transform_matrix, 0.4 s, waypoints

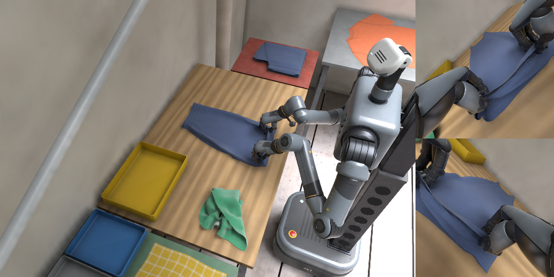R 438 -66 19, 4 0 -100, 98 21 4, 0, tips 17 34 122, 24 49 124, 6 49 124, -13 47 121. L 410 113 35, 5 0 -100, -99 12 -5, 0, tips 17 -38 123, 24 -55 124, 6 -54 125, -13 -48 121. Base. Camera 263 1069 1234, 26 -60 -75, -92 -40 0
right matrix: -0.210 0.977 0.039 0.438 0.978 0.210 0.004 -0.066 -0.004 0.039 -0.999 0.019; gripper: 0.000; thumb: 0.017 0.034 0.122; index: 0.024 0.049 0.124; middle: 0.006 0.049 0.124; ring: -0.013 0.047 0.121
left matrix: -0.121 -0.991 0.049 0.410 -0.993 0.121 -0.001 0.113 -0.005 -0.048 -0.999 0.035; gripper: 0.000; thumb: 0.017 -0.038 0.123; index: 0.024 -0.055 0.124; middle: 0.006 -0.054 0.125; ring: -0.013 -0.048 0.121
base: 0.000 0.000 0.000

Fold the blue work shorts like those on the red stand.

right matrix: -0.211 0.977 0.031 0.442 0.978 0.211 0.002 -0.067 -0.004 0.031 -1.000 0.029; thumb: 0.022 0.071 0.105; index: 0.022 0.025 0.111; middle: 0.006 0.036 0.118; ring: -0.013 0.048 0.121
left matrix: -0.121 -0.992 0.048 0.415 -0.993 0.121 -0.001 0.113 -0.005 -0.048 -0.999 0.045; thumb: 0.022 -0.075 0.103; index: 0.022 -0.034 0.114; middle: 0.006 -0.040 0.118
